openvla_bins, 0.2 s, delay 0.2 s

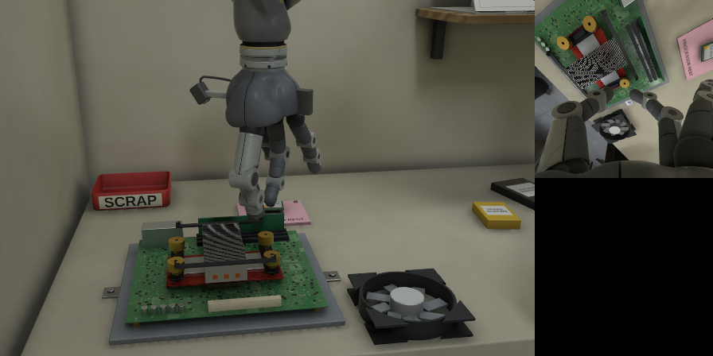R -4 25 759, 0 94 34, 40 -31 86, 26, tips 0 -30 176, 30 123 159, 0 20 177, -30 123 158. Base. Camera 398, 0 -94 -34

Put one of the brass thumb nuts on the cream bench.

128 131 129 128 129 129 48 128 128 128 128 128 128 128 128 128 128 128 128 128 128 128
